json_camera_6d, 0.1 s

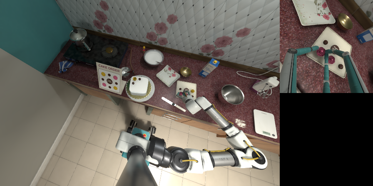R 417 2 980, 16 -34 93, 99 8 -14, 18, tips 0 -38 199, 3 -1 199, -4 3 200. Base. Camera 959, -1 -36 -93
{"arm": {"position": [0.417, 0.002, 0.980], "rotation": [0.026, -0.937, -0.347, 0.987, 0.080, -0.141], "gripper": 0.018, "thumb": [0.000, -0.038, 0.199], "index": [0.003, -0.001, 0.199], "middle": [-0.004, 0.003, 0.200]}, "base": [0.000, 0.000, 0.000]}

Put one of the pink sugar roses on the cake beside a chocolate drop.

{"arm": {"position": [0.378, -0.018, 0.935], "rotation": [-0.032, -0.937, -0.347, 0.994, 0.007, -0.112], "gripper": 0.025, "thumb": [0.000, -0.029, 0.197], "index": [-0.013, -0.007, 0.193], "middle": [0.012, -0.007, 0.193]}, "base": [0.000, 0.000, 0.000]}
